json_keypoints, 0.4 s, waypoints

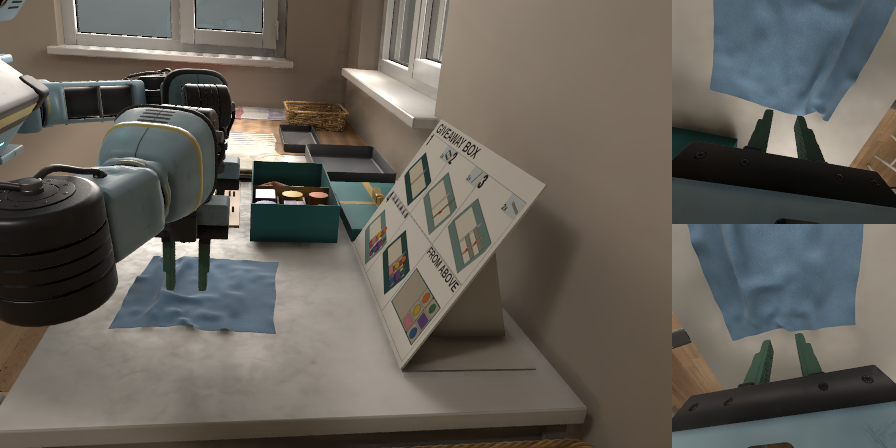R 470 -80 74, -2 1 -100, 100 0 -2, 32. L 480 136 74, -1 0 -100, -100 0 1, 31. Base. Camera 552 -815 444, 15 92 -35, 99 -14 7
{"right": {"points": [472.0, -81.1, 194.5, 443.7, -79.8, 75.0, 495.7, -79.7, 74.0]}, "left": {"points": [481.7, 135.7, 193.8, 454.8, 135.7, 74.1, 505.6, 135.9, 73.5]}, "base": [0.0, 0.0, 0.000]}

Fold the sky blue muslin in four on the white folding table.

{"right": {"points": [472.7, -81.4, 194.4, 444.9, -80.1, 74.8, 496.9, -80.1, 74.0]}, "left": {"points": [484.2, 135.1, 193.8, 457.7, 135.1, 74.0, 508.5, 135.3, 73.6]}, "base": [0.0, 0.2, 0.000]}
